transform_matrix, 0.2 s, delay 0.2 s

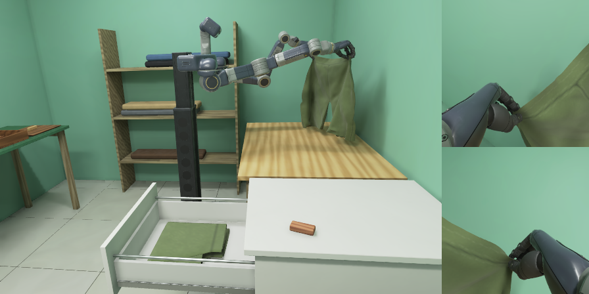R 835 -40 706, 68 31 -67, 61 27 74, 0, tips 16 38 124, 21 52 126, 2 47 125, -13 47 122, -27 49 110. L 699 247 703, 47 12 -87, -85 -21 -48, 0, tips 15 -38 124, 21 -49 125, 6 -51 126, -13 -47 122, -28 -49 109. Base. Camera 350 -1801 747, -13 94 -30, 99 12 -4
right matrix: -0.410 0.609 0.679 0.835 0.912 0.274 0.306 -0.040 0.000 0.745 -0.667 0.706; gripper: 0.000; thumb: 0.016 0.038 0.124; index: 0.021 0.052 0.126; middle: 0.002 0.047 0.125; ring: -0.013 0.047 0.122; little: -0.027 0.049 0.110
left matrix: 0.243 -0.848 0.470 0.699 -0.970 -0.213 0.118 0.247 0.000 -0.485 -0.875 0.703; gripper: 0.000; thumb: 0.015 -0.038 0.124; index: 0.021 -0.049 0.125; middle: 0.006 -0.051 0.126; ring: -0.013 -0.047 0.122; little: -0.028 -0.049 0.109
base: 0.000 0.000 0.000

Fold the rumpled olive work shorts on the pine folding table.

right matrix: -0.428 0.576 0.697 0.848 0.904 0.275 0.328 -0.032 -0.003 0.770 -0.638 0.711; thumb: 0.019 0.070 0.109; index: 0.019 0.031 0.117; middle: 0.005 0.039 0.121; ring: -0.013 0.048 0.122
left matrix: 0.262 -0.836 0.483 0.703 -0.965 -0.226 0.133 0.254 -0.002 -0.501 -0.866 0.712; thumb: 0.019 -0.069 0.110; index: 0.019 -0.032 0.117; middle: 0.005 -0.041 0.120
